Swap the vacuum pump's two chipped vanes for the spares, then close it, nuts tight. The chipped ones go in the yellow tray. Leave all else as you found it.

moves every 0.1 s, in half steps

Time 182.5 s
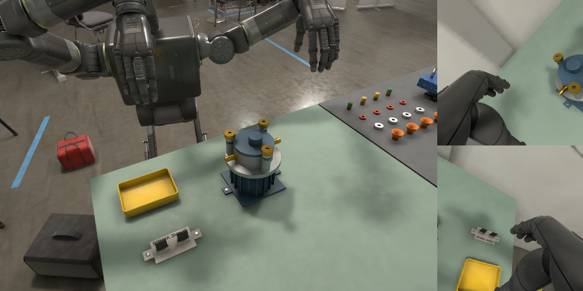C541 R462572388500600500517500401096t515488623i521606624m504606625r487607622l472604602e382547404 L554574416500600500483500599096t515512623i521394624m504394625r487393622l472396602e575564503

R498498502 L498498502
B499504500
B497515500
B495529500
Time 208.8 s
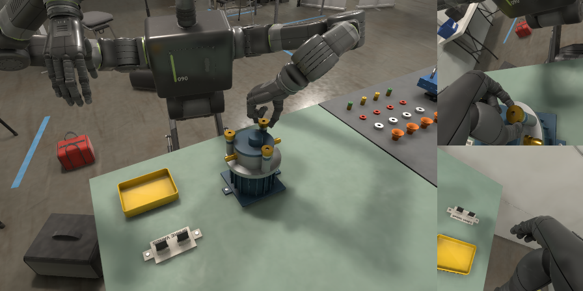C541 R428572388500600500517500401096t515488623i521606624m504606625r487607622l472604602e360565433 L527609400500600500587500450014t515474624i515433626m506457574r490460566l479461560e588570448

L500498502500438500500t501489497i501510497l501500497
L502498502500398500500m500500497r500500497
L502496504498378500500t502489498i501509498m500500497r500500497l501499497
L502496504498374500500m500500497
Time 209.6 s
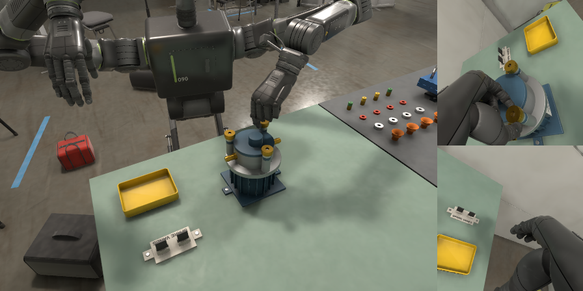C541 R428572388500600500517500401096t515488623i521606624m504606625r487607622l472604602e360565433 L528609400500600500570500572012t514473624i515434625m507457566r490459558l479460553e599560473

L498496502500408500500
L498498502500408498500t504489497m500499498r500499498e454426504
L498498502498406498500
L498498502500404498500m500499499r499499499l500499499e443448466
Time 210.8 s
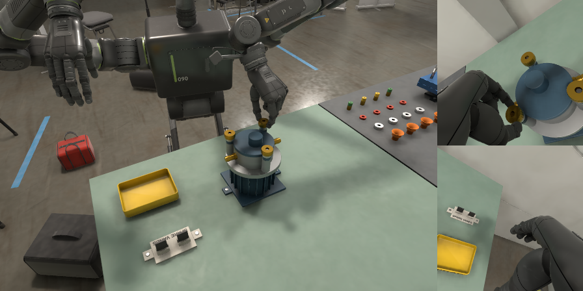C541 R428572388500600500517500401096t515488623i521606624m504606625r487607622l472604602e360565433 L528609401499600499442500581013t514472624i515434625m507455563r490458556l478459551e581544460

L498496500502522498500t500498500i500502500
L498498500500562498500t500501500i500499500e553538528
L500498500500600500500t500501500i500499500
L504498502500616500500t500502500i500498500
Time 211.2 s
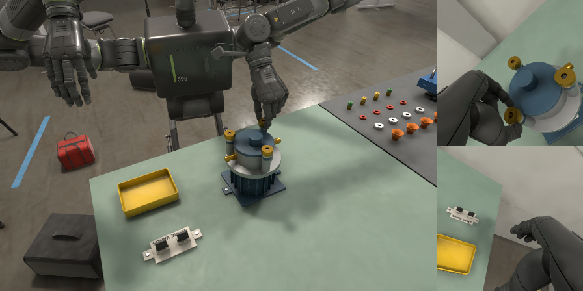C541 R428572388500600500517500401096t515488623i521606624m504606625r487607622l472604602e360565433 L527609400500600501475499597015t514474624i515432626m507455563r490458556l478459551e589550465

L504496502500612500500t500502500i500498500e570574549
L502498502498606500500t500502500i500498500
L500498500498602500500m500500501r500500501l500500501
L500498500500598500500t500502500i500499500m500501505r500500503l500500503e522552499
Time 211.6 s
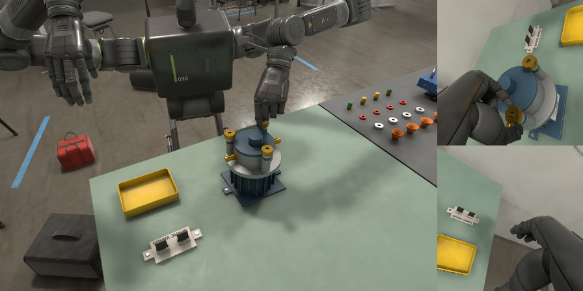C541 R428572388500600500517500401096t515488623i521606624m504606625r487607622l472604602e360565433 L527609400501600500547500588018t514476624i515430626m507455563r490458556l478459551e600563472

L500498500500598502500t501501500i500499500m500500506r500501503l500501503
L502500502500600502500t501501500m500500506r500502507l501502505
L502498502500604500500m500500506r500501505l501501503
L500498502500616500500m500501504r500501504l500500503
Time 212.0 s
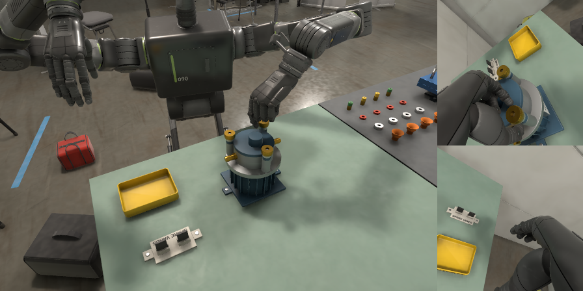C541 R428572388500600500517500401096t515488623i521606624m504606625r487607622l472604602e360565433 L528609400500600500588500548020t515477624i515429626m507456570r490460562l478460556e600570466

L498498502500626500500m500500502r500500502l500500502e453504416
L498498502500632500500m500500502r500500502e435486409
L498498502500616500500
L498498502500574500500l501500501
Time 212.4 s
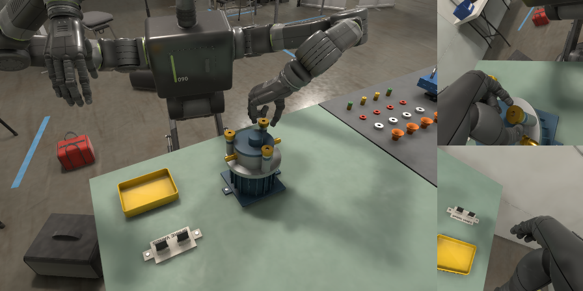C541 R428572388500600500517500401096t515488623i521606624m504606625r487607622l472604602e360565433 L527609400500600500591500459020t515477624i515429626m507457574r490460565l478460558e590570450

hold
hold
Ll500501501
hold
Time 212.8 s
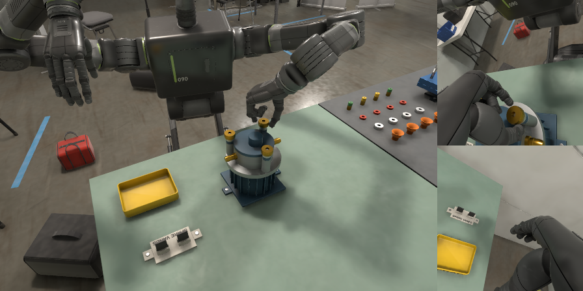C541 R428572389500600500517500401096t515488623i521606624m504606625r487607622l472604602e360565433 L527609400500600500585500447020t515477624i515429626m507457574r490460566l479461559e588570448

hold
L502498502500498500500t500496500i500505500
L502498502500494500500t500491500i500511500
L502498502500490500500t500498500i500503499
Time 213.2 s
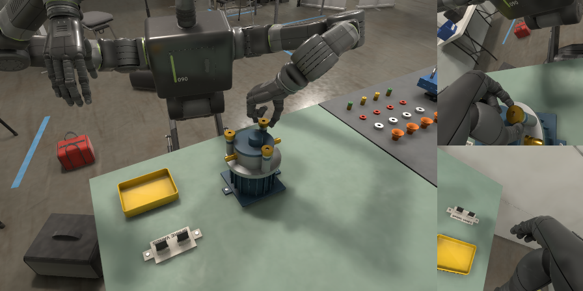C541 R428572388500600500517500401096t515488623i521606624m504606625r487607622l472604602e360565433 L527609400500600500586500449014t515474624i515433626m507457574r490460566l478461560e588570448

L500498502500482500500t501494499i501506498m500500498r500500499l501499498
L500500502500444500500t501490497i502510496m500500497r500500497
L502498502500402500500t501489497i501511497m500500497l501500497
L502496504500376500500t501489497m500500497r500500497l501500497
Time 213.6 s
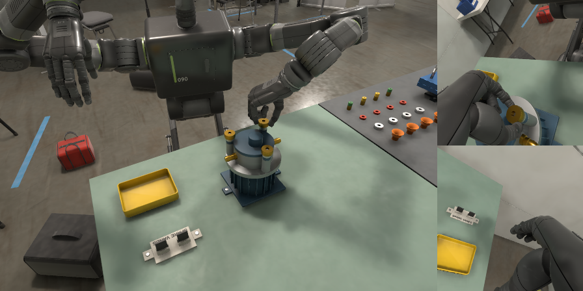C541 R428572388500600500517500401096t515488623i521606624m504606625r487607622l472604602e360565433 L527609400501600500598499481012t514473624i515435625m507456572r490460564l479461558e593568455

L502496504498372500500i501510498m500500497r500500497e544478592
L500496502498382502500m500500497r500500497l500500498
L498496502498394502500t503490498m500500497r500500497l500500498
L498498502500402500500
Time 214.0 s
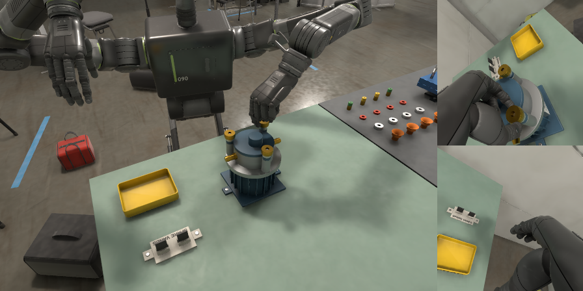C541 R428572389500600500517500401096t515488623i521606624m504606625r487607622l472604602e360565433 L528609400500600500582500558012t514473624i515434625m507456568r490460560l479461554e599563471

L498498502500406500500m500500497r500499497l500499498
L498498502498410500500
L498498502498410500500m500500497l500499498
L498498502500406498500
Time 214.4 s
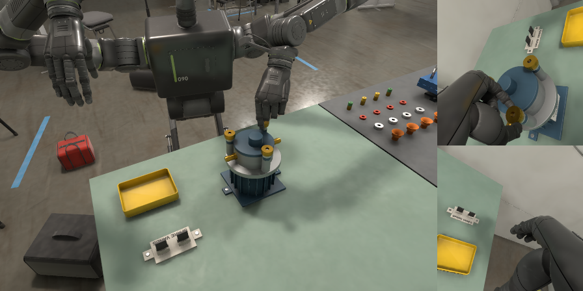C541 R428572388500600500517500401096t515488623i521606624m504606625r487607622l472604602e360565433 L528609400499600500532500595012t513473624i515435625m507456565r490459557l478459552e594550476

L498498502500404498500t504489497m499499498r500499499l500499499e441440470
L498498502500394498500e448474438
L500498502500380498500e450506404
L498496500500402498500r500499499e455514410
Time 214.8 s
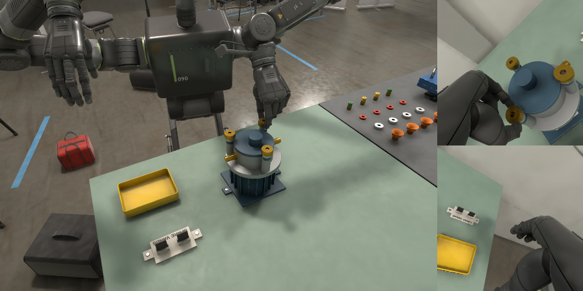C541 R428572388500600500517500401096t515488623i521606624m504606625r487607622l472604602e360565433 L528609400499600500462499593013t514473624i515435625m506455563r490458557l478459551e584543466

L498496500500446498500
L498496502
hold
hold
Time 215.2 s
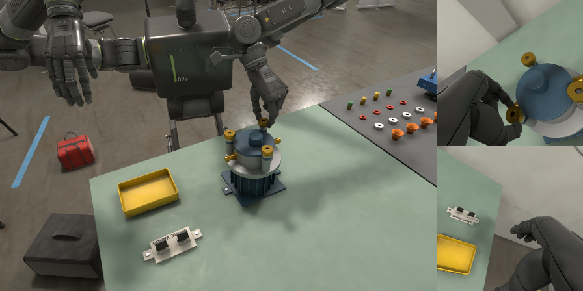C541 R428572388500600500517500401096t515488623i521606624m504606625r487607622l472604602e360565433 L528609401499600500442500581013t514473624i515435625m506455563r490458556l478459551e581544460

L498498500500508498500t503492498i501507498
L498498500500524498500t500498500i500502500
L498498500500562500500t500501500i500499500e553540528
L498498502502600500500t500501500i500499500
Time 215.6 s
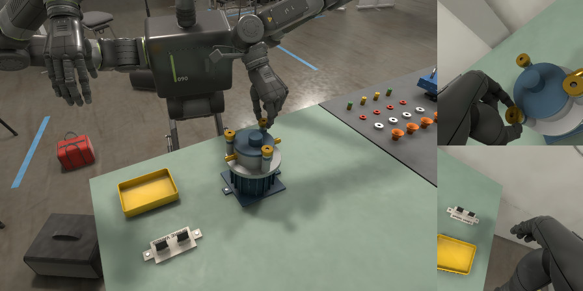C541 R428572388500600500517500401096t515488623i521606624m504606625r487607622l472604602e360565433 L527609400500600500457500590015t514474624i515433626m506455563r490458556l478459551e585547462

L502498502500616500500t500502500i500499500
L504498502498614500500t500502500i500498500e568574549
L504498502498606500500t500503500i500497500
L502498502500602500500e535562515
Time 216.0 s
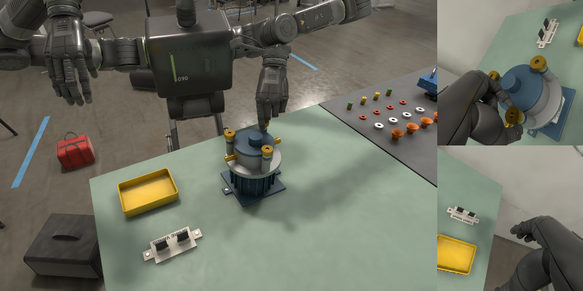C541 R428572388500600500517500401096t515488623i521606624m504606625r487607622l472604602e360565433 L527609400501600500531500595018t514476624i515431626m506455563r490458556l478459551e598560471

L500498500500600500500t500501500i500498500m500501503r500501502l500501501
L500498500500600502500t501500500m500500506r500503503l500501504
L500498502500600502500m500500506r500501506l500501503e499540466
L500498502500604500500m500499504r500501504l501501505
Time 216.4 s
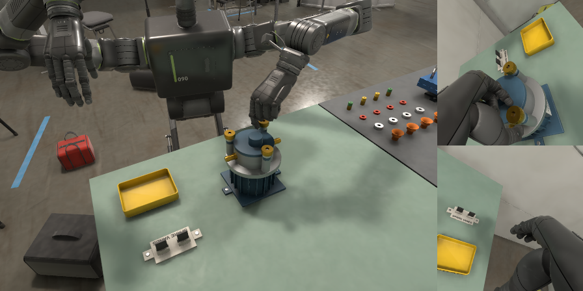C541 R428572388500600500517500401096t515488623i521606624m504606625r487607622l472604602e360565433 L527609400500600500578500562020t514477624i515429626m506456567r490460559l478460554e601569468

L500498502500616500500m500499503r500500503l501501504
L500498502500626500500m500500502r500500502l501501504e453500420
L498500502500632500500m500500502r500500502l500500502e435484411
L498498502500618500500m500500502r500500502
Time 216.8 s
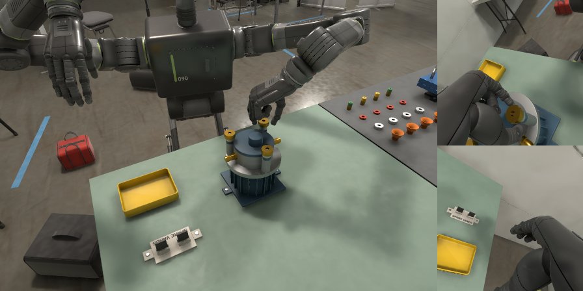C541 R428572388500600500517500401096t515488623i521606624m504606625r487607622l472604602e360565433 L528609400500600500599500487020t515477624i515428626m506456571r490460563l479461559e593570454

L498498502500572500500m500500502r500500502l500500501
Lm500500502r500500502
L504498504500504498500
Lm500500501
